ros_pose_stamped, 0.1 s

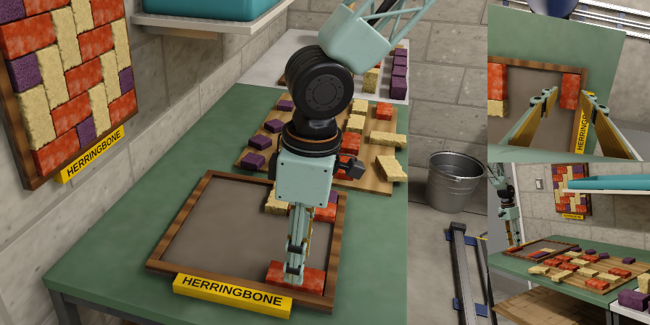R 705 276 73, 1 0 -100, -4 100 0, 60. Base. Camera 621 846 622, 27 -81 -52, -95 -32 1
pose: {position: {x: 0.7053, y: 0.2763, z: 0.0734}, orientation: {x: -0.021, y: 1.000, z: 0.000, w: 0.004}}
gripper: {position: 0.0604}
base: {forward: 0.0000, left: 0.0000, turn_left: 0.000}

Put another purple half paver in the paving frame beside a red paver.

pose: {position: {x: 0.7151, y: 0.2441, z: 0.1035}, orientation: {x: -0.004, y: 1.000, z: 0.001, w: 0.009}}
gripper: {position: 0.0655}
